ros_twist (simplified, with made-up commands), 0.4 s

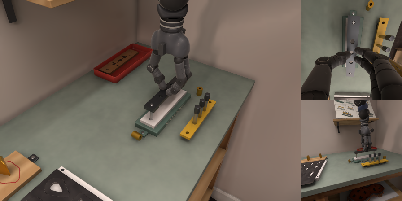R 751 -261 965, -2 -1 -100, -94 -34 2, 9, tips 0 -14 176, 15 18 178, -15 18 178. Base. Camera 297 172 1403, 60 -50 -62, -61 -79 4

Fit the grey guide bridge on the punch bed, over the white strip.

twist: {linear: {x: 0.001, y: 0.000, z: -0.061}, angular: {x: 0.00, y: 0.00, z: 0.00}}
gripper: {position: 0.000}
thumb: {thumb_x: 0.000, thumb_y: 0.000, thumb_z: 0.000}
index: {index_x: 0.000, index_y: 0.000, index_z: 0.000}
middle: {middle_x: 0.000, middle_y: 0.000, middle_z: 0.000}
cmd_vel: {linear: {x: 0.000, y: 0.000}, angular: {z: 0.000}}
